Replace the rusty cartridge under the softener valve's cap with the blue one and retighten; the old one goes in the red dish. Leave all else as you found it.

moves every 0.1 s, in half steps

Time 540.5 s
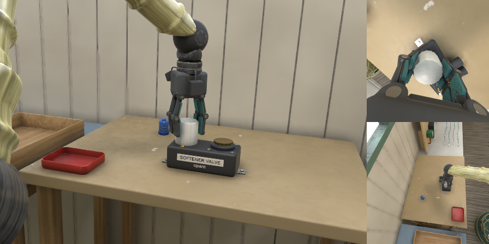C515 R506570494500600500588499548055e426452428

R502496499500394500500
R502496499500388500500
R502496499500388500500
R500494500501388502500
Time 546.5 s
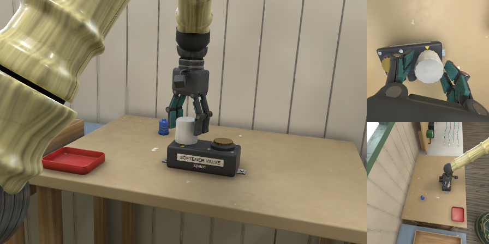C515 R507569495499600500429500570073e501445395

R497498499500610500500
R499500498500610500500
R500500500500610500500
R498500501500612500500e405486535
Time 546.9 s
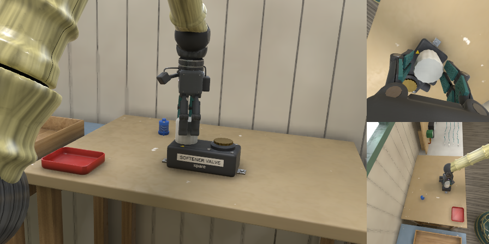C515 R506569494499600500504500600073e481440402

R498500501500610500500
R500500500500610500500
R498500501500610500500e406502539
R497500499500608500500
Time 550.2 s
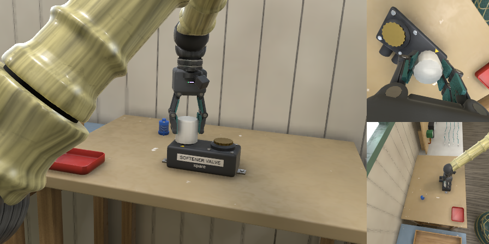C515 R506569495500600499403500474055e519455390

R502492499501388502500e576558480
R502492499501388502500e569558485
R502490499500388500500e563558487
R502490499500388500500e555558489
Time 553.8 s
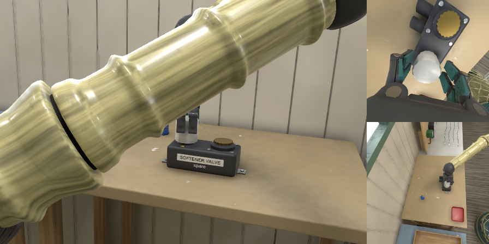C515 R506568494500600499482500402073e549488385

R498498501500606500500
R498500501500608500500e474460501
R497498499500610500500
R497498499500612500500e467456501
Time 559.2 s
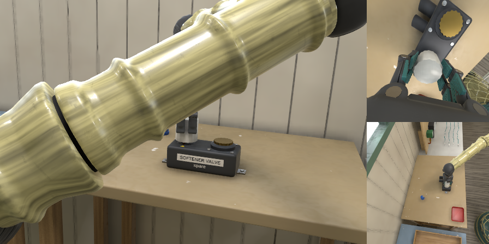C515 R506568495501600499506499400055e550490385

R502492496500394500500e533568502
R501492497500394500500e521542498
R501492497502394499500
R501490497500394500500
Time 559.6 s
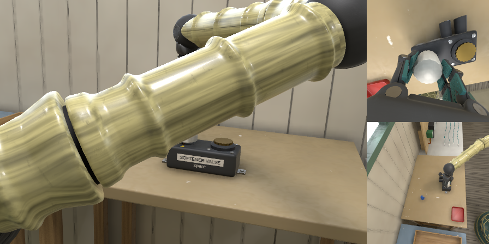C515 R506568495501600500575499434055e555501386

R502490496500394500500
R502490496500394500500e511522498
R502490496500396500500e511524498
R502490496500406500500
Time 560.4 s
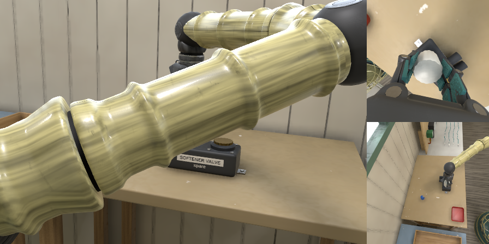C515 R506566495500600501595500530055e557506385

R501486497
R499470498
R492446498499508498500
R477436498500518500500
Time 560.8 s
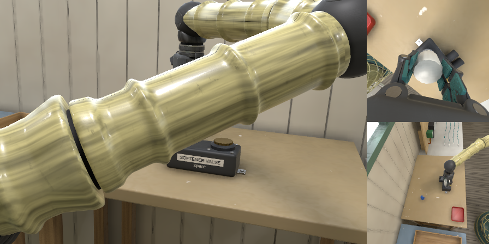C515 R506558495500600501596500526055e556503385

R448450501500544500500e476460518
R420472503498570501500e467452529
R404492504497584499500e457444536
R401502503500586500500e454446536
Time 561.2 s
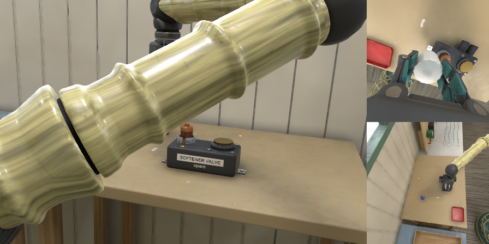C515 R489554495501600500597499475055e549493391

R417526502501574502500e463462532
R441552501501554502500e476482528
R468570500499532503500e491504523
R487576499499514503500e502518518
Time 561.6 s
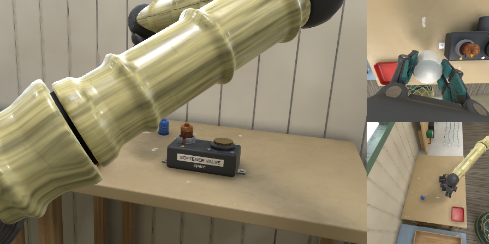C515 R478565496501600500582499443055e543488397

R497576499e506524516
R499576498e506524516
R499570498e504522514
R500562500502500499500e502518513
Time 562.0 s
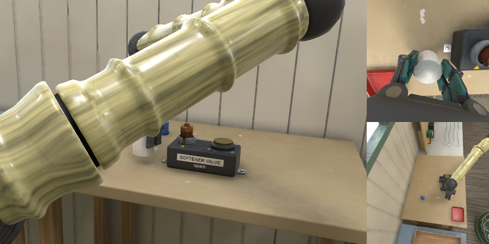C515 R478581496500600500582500443055e544493401

R500546500e502516511
R499530498
R499514498
hold
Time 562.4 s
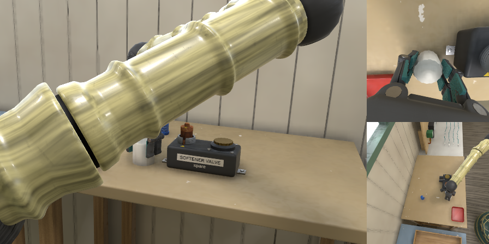C515 R478586496501600500582500443055e544495402

hold
R499506498498500501518
hold
hold
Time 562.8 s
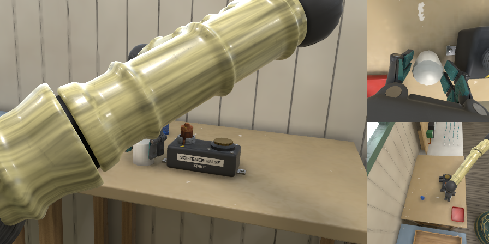C515 R478587496500600500582499443073e544495402

hold
R497492499
R498480501
R500460500
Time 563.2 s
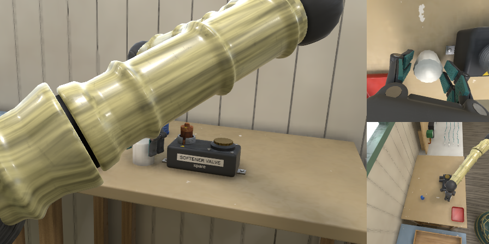C515 R478584496500600500582500443073e544494402

R499438498
R499422498e498480482
R500414500500502500500e498478482
R510416501500510500500e498478479
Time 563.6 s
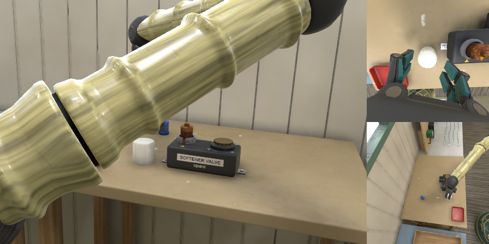C515 R478567496500600500581500442073e544490398

R533426499500530500500e504482471
R561444498499550498500e513492462
R587468497499570498500
R596494496500580500494
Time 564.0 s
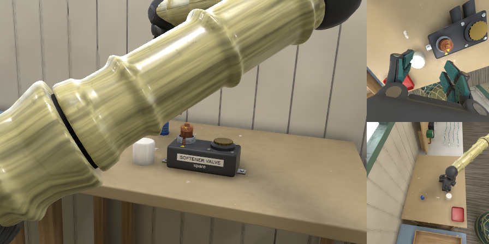C515 R493557495500600500551500414073e547488390

R594512497500578500500
R575526498499564498489e520520477
R542544498499536498500
R514554500499514498494
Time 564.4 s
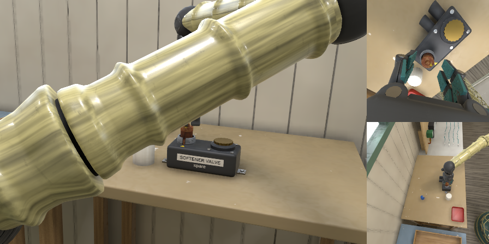C515 R506565495500600500515500401059e551492385

R502548499
R497532499501500497460
R499514498502500499460
R499502498500500500460
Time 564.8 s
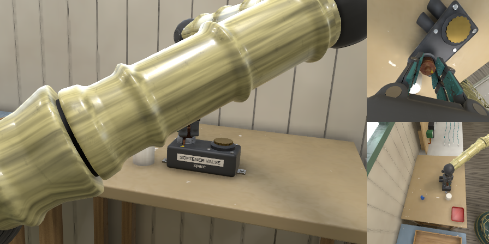C515 R506570495500600500514500401030e552494386

R499500498500500500490
R497500499500500500490
R497500499500500500490
R500500500
hold
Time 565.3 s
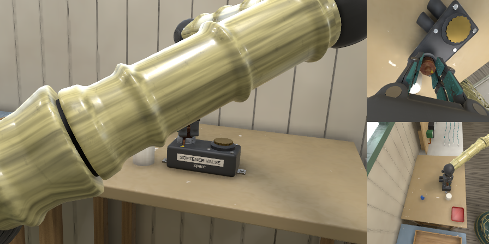C515 R506570495501600500514500401030e552494386

hold
hold
hold
R497484499
R497466499
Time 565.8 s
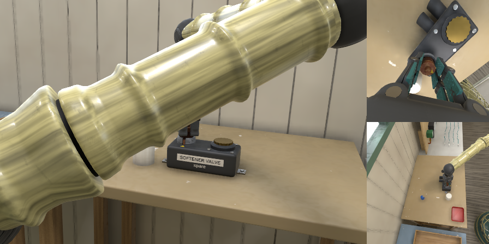C515 R506569495500600500514500401030e552493385

R484450498500504500500e493484497
R465446495500510500500
R437460492500518500500
R411478490500526500500
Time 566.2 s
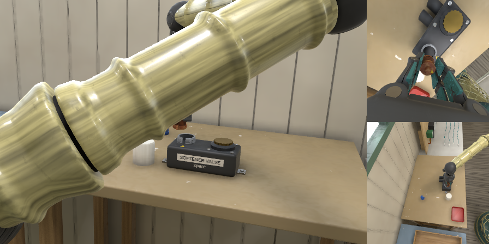C515 R499560494500600500507500400030e549488386

R395492486500530500500e458454528
R389498485498532501500e456456532
R386500485498534501500e450454533
R385500486499534503500e444450535
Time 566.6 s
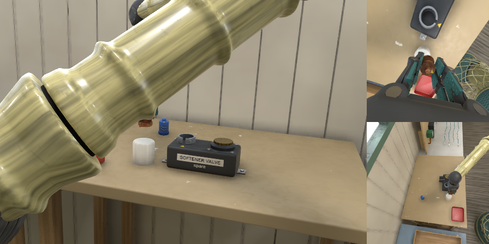C515 R476559491501600499483499401030e538477392

R385498486501534502500e440450533
R386498485501534502500e436450533
R386502485499534503500e431452534
R390510487499532503500e429456538
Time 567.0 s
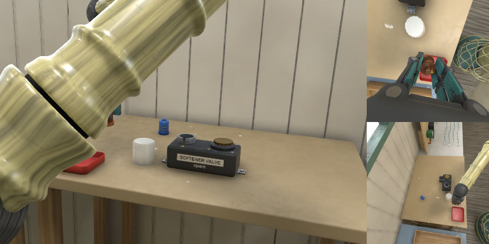C515 R452559488501600499459500409030e524466400

R406528489500528500500e435468539
R423550489501524502500
R452568493499514503500
R481578496499506503500
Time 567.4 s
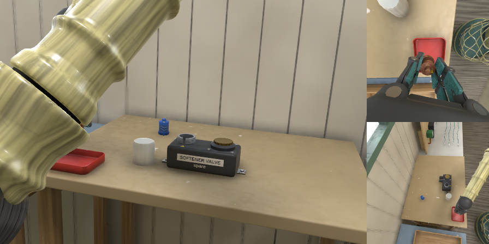C515 R436569486501600499444500417030e511461408

R496578501e495520535
R500570500e497522531
R500550500e496516522
R499532498e497510514
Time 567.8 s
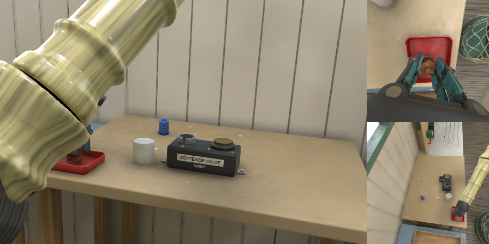C515 R436583486500600499443499418030e510465415

R499514498
hold
hold
R500502500500500500526
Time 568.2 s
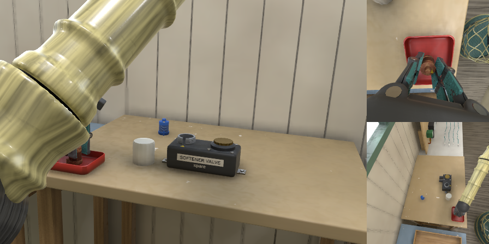C515 R435585486500600499443499418030e510465416

hold
hold
hold
hold
hold
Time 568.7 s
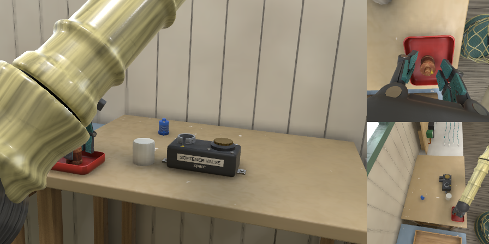C515 R436585486500600499443499418056e510465416

R500492500
R500476500
R499454498
R499432498e507482471
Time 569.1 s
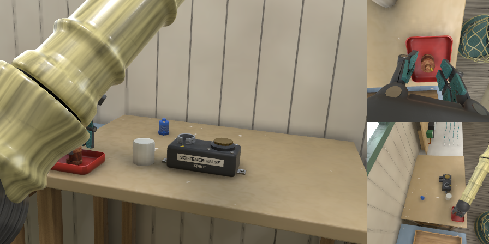C515 R436580486500600499443499418056e510464413

R505426511500504500503e508486473
R522434533499512498503e507492481
R538452557499518498500e502498496
R550470575500524500500e499506510
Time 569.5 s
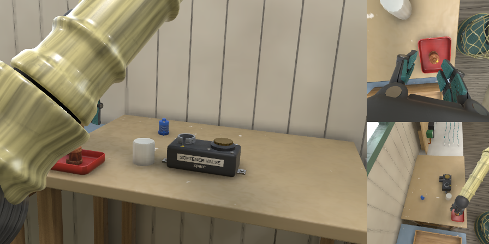C515 R440566493500600500437500422059e512462409

R556488583500528500505e494512521
R561498587500530500500e490516528
R562500589500530500503e488516532
R561500587502530499500e487518535
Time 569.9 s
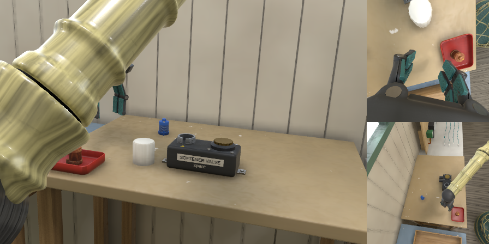C515 R453565511499600499422498437067e511465415

R560500590502532499503e485520539
R560500590502532499500e482524541
R560500590502530499503e478526543
R559500588502530499500e478530546
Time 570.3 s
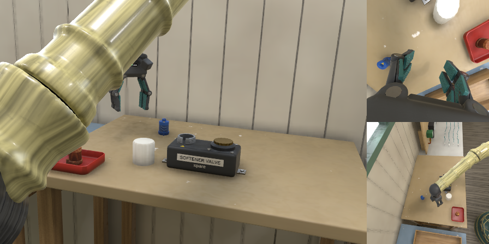C515 R466564530499600499410498457073e507470424

R559502588501530497503e476532550
R560502590502530499500e472536552
R557506585502528499500e474540551
R555510581503528498500e472544552
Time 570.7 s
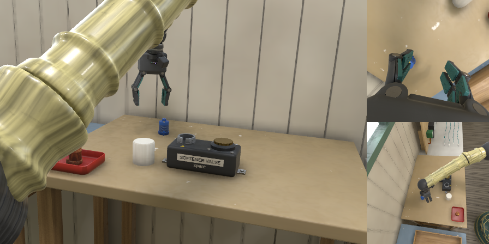C515 R479565549499600498403498478076e502479435

R545520571503524498504e476546550
R537532559502520499500
R528538542502514499500
R516540523502508499500
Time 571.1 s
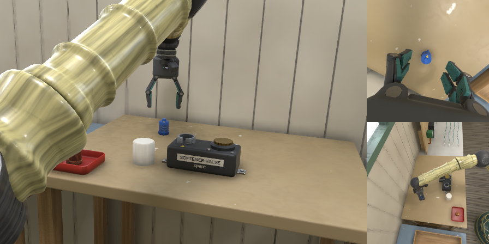C515 R488571561499600499400499493080e497489445

R504530507
hold
hold
hold
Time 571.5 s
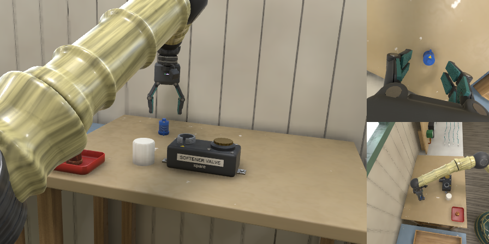C515 R489575562499600499400499494080e497491446

hold
R496512498
R493524497500502500486
R494538499
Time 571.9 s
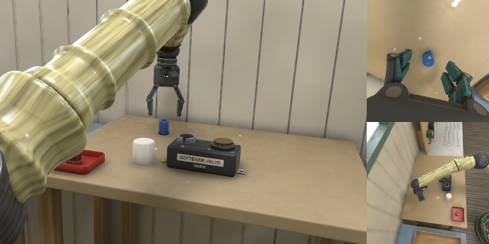C515 R488577562499600500400499495077e497491446

R494544499500500500479
R497540499
R499528498
R499512498
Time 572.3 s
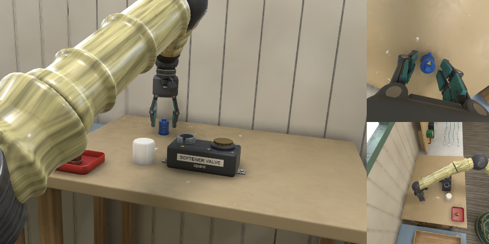C515 R488585562499600499400499495056e497494448

hold
hold
R499500498500500500460
R500500500500500500460
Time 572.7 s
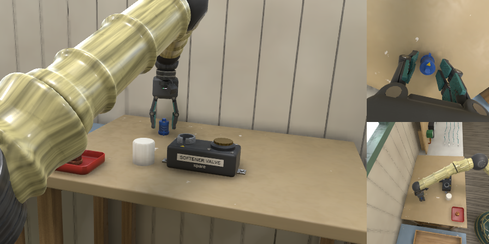C515 R488586562499600499400499495046e498494448

R498500501500500500460
R497498499500500500465
hold
hold
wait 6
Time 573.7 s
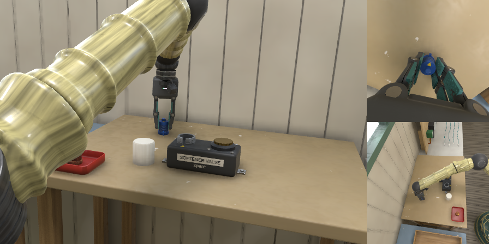C515 R488586562499600499400499495030e498494448

R497482499e502496496
R497462499e501490494
R500438500e498480489
R501422497e496472486
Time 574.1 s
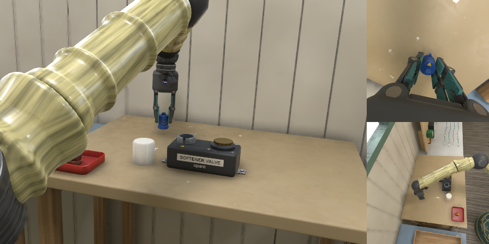C515 R488579562499600499400499495030e498492446

R502414489499502498500e498464479
R505418475499504498500
R513432451500506500500
R521450423500510500500
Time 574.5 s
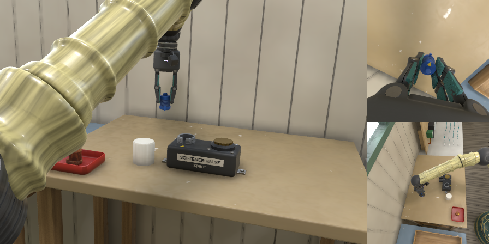C515 R489563557500600500400500497030e500482439

R526470406500514500500e555444417
R528484397498514501500e559452415
R528496397498514501500e558458413
R529498396497514499500e553462414
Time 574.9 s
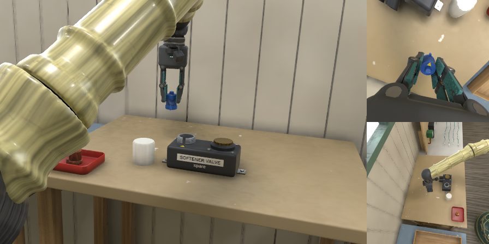C515 R495559536499600501400499507030e512471420

R528498395497514499500e549468412
R529498392497514499500e548472410
R528498395498516501500e544476411
R528500397498516501500e539480411
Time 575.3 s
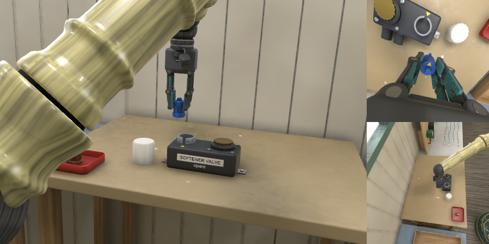C515 R501559513499600501402499518030e522464400

R526506406497514499500e536486421
R522512418497510499500e530492434
R514522445497506499500e519498461
R507526471497504499500e510504486
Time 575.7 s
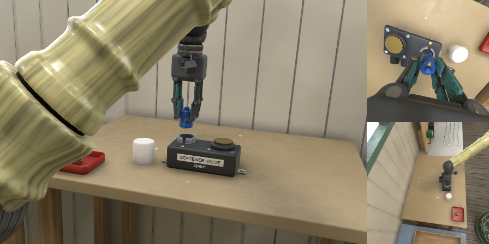C515 R505561496499600501403499526030e529462385

R502518492
hold
hold
hold
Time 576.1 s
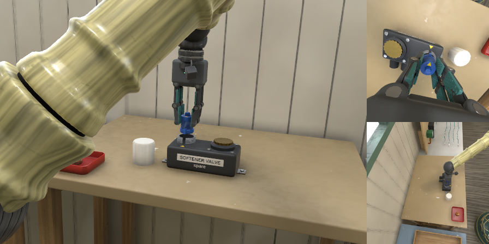C515 R506564495499600499404500527030e529463385

R500504500500502500500
R500508500
R500512500500502500500
R500514500
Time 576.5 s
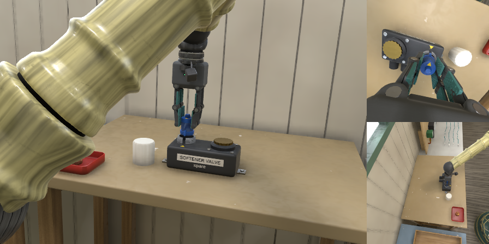C515 R506565495499600499404500528030e529463386

R500516500
R499516498
R499522498
R500522500
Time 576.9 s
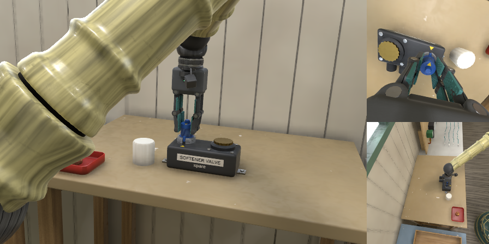C515 R506569495499600500404499528030e530464387

R500512500
hold
hold
R500502500500500500526
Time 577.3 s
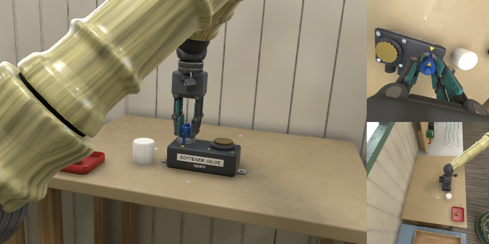C515 R506571495499600500404499528030e530464388

hold
hold
hold
R497490499
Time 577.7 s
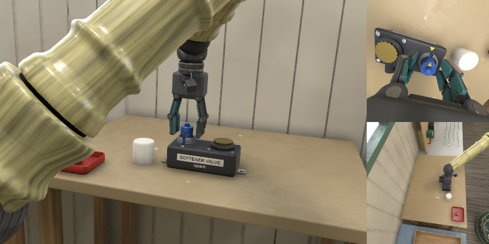C515 R506571495499600500404499528056e530464388

R499476498e502496492
R496456501500494500500e502494484
R488436501500484500500e499492481
R474440501500462500510e504498488
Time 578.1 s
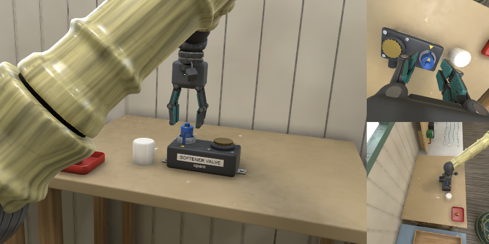C515 R505563495499600500403499523056e530463385

R454462500499430498500e514512500
R443484502499408498516e519526511
R439496502500402500500e519530518
R438500501500402500508e516530521
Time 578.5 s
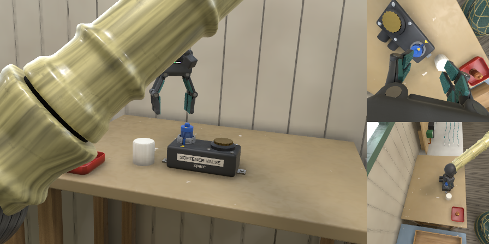C515 R494558495500600499407500463074e533467387

R438502501500402500500e514530524
R438514501500402500508e512532528
R442528503500406500500e511532534
R453546502499424503500
